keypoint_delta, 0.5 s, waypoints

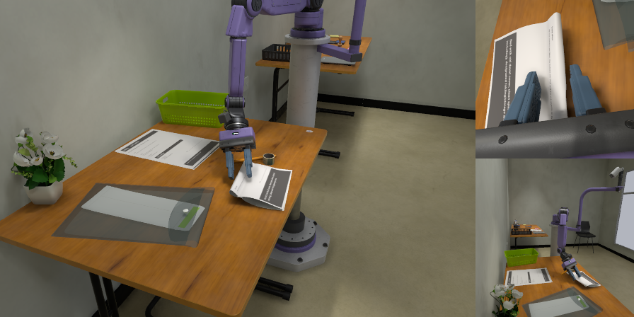R 4 489 857, 7 68 -73, -98 19 9, 39. Camera 526, 0 46 89, 100 0 0

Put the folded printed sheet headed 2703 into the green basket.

R500463499483515503456493505
